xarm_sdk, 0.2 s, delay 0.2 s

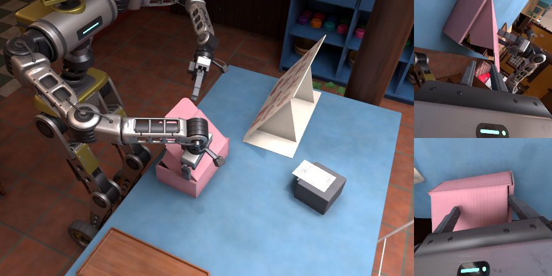R 547 -108 105, -16 29 -95, -3 -96 -28, 110. L 429 97 182, 20 -85 -49, 38 -40 84, 33. Base. Camera 942 -834 1023, -32 64 -70, 89 46 1
right.set_servo_cartesian([547.4, -108.5, 105.0, -163.3, 9.3, 0.7])
right.set_gripper_position(847)
left.set_servo_cartesian([429.5, 97.1, 182.0, 120.5, 13.7, 21.4])
left.set_gripper_position(254)
base.move(0.0, 0.0, 0.0)

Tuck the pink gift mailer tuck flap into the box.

right.set_servo_cartesian([545.7, -107.4, 92.7, -162.4, 9.6, 1.4])
right.set_gripper_position(850)
left.set_servo_cartesian([430.1, 98.9, 208.2, 98.6, 39.5, 10.0])
left.set_gripper_position(277)
